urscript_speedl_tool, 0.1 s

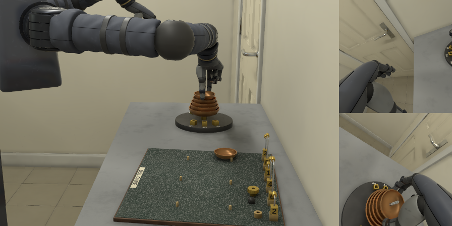R 112 384 1519, 0 100 0, 22 0 98, 63, tips 15 7 124, 24 84 125, 6 84 126, -10 43 56, -22 42 50. L -85 244 1726, 0 100 0, -88 0 -47, 96, tips 15 12 123, 21 -106 124, 4 -106 125, -13 -107 122, -28 -104 102. Base. Camera 491, 0 29 96, 100 0 0

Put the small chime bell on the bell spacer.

speedl(in_tool([0.003, 0.000, -0.033, 0.00, 0.00, 0.00]), a=5) # right
rq_move(66) # right
set_thumb([0.002, -0.024, 0.000]) # right
set_index([0.000, 0.029, 0.000]) # right
set_middle([0.000, 0.029, 0.000]) # right
set_ring([0.000, -0.011, 0.020]) # right
set_little([0.003, -0.010, 0.010]) # right
speedl(in_tool([0.000, 0.000, 0.000, 0.00, 0.00, 0.00]), a=5) # left
rq_move(0) # left
set_thumb([0.000, 0.000, 0.000]) # left
set_index([0.000, 0.000, 0.000]) # left
set_middle([0.000, 0.000, 0.000]) # left
set_ring([0.000, 0.000, 0.000]) # left
set_little([0.000, 0.000, 0.000]) # left
set_base([0.000, 0.000, 0.00])
